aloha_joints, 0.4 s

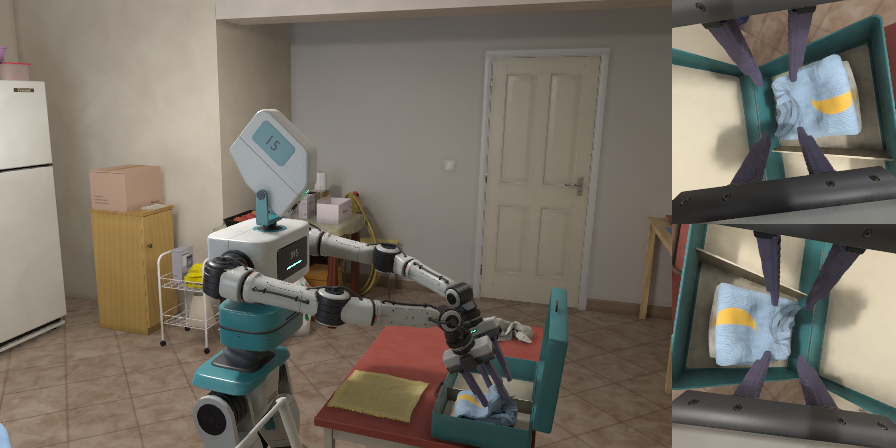R joints 82 0 -92 31 80 -51 -59, 746 -35 122, 49 19 -85, 87 1 50, 49. L joints 83 7 -94 39 80 -51 -55, 744 74 122, 49 -17 -86, -87 -2 -49, 49. Torso joints 387. Base. Camera 880 -1538 895, -36 91 -21, 93 36 0
[1.442, 0.123, -1.646, 0.686, 1.398, -0.890, -0.958, 0.38, 1.425, -0.003, -1.599, 0.538, 1.400, -0.896, -1.037, 0.38, 0.387, 0.000, 0.000, 0.000]

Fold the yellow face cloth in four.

[1.440, 0.119, -1.642, 0.680, 1.348, -0.843, -0.942, 0.38, 1.426, -0.022, -1.598, 0.500, 1.380, -0.852, -1.051, 0.38, 0.387, 0.000, 0.000, 0.000]
